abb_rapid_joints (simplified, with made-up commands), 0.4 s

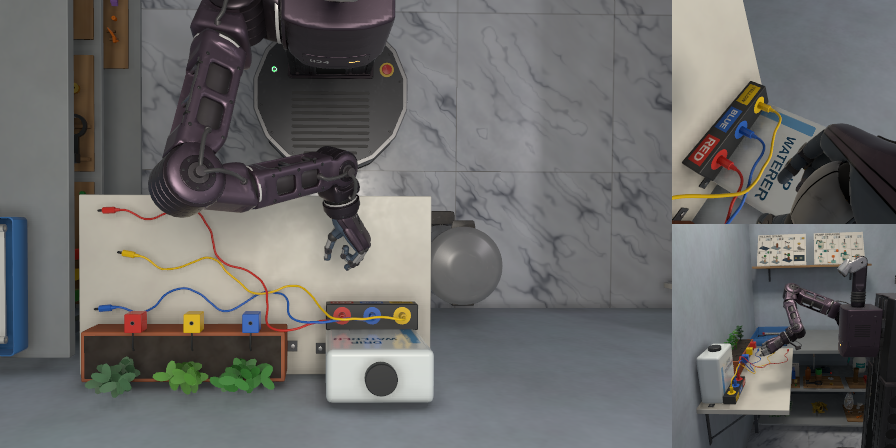R joints 115 14 -125 130 29 -77 48, 488 7 176, 75 -44 -49, 44 89 -12, 18, tips 12 18 104, 13 61 105, 5 37 63, -8 34 55, -18 33 50. Torso joints 665. Base. Camera 397 -21 1207, 2 2 -100, 0 100 2
MoveAbsJ [115.4,13.9,-124.8,129.7,28.7,-77.4,48.0], v10, fine, tool0;
g_MoveTo 17.9;
Set_thumb [12.5,18.3,104.3];
Set_index [12.8,60.5,105.1];
Set_middle [5.5,37.0,62.8];
Set_ring [-8.0,33.7,55.5];
Set_little [-17.6,32.8,49.9];
Set_torso [664.8];
Set_base [0.0,0.0,0.0];

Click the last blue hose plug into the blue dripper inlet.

MoveAbsJ [116.6,29.2,-132.3,135.2,23.3,-75.9,51.4], v300, fine, tool0;
g_MoveTo 18.5;
Set_thumb [12.6,17.6,104.2];
Set_index [12.8,61.1,105.1];
Set_middle [5.5,37.0,62.9];
Set_ring [-8.0,33.8,55.6];
Set_little [-17.2,32.9,49.2];
Set_base [0.0,-0.1,0.0];
